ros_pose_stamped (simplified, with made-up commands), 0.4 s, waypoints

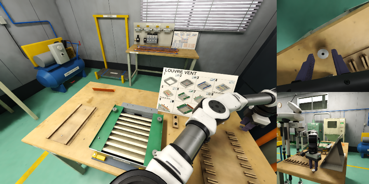R 576 -611 39, 0 0 -100, -86 50 0, 40. Base. Head 0 39. Camera 256 0 550, 78 0 -63, 0 -100 0
pose: {position: {x: 0.5759, y: -0.6107, z: 0.0388}, orientation: {x: -0.499, y: 0.867, z: 0.001, w: 0.001}}
gripper: {position: 0.0404}
base: {forward: 0.0000, left: 0.0000, turn_left: 0.000}
head: {pan: -0.001, tilt: 0.681}

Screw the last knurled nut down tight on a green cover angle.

pose: {position: {x: 0.5754, y: -0.6114, z: 0.0254}, orientation: {x: -0.497, y: 0.868, z: -0.002, w: 0.001}}
base: {forward: 0.0000, left: 0.0003, turn_left: 0.000}
